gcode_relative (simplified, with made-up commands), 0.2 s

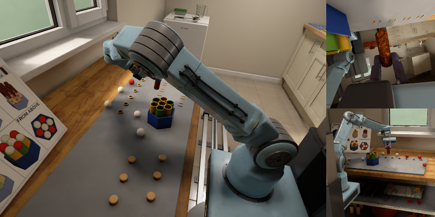R 449 -227 139, -79 -28 -54, 31 -95 3, 22. Base. Camera 291 450 495, 15 -80 -59, -97 -24 8

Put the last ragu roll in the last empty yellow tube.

G91 G1 X-7.6 Y45.6 Z13.2 A-0.5 B2.6 C4.0 S21.8
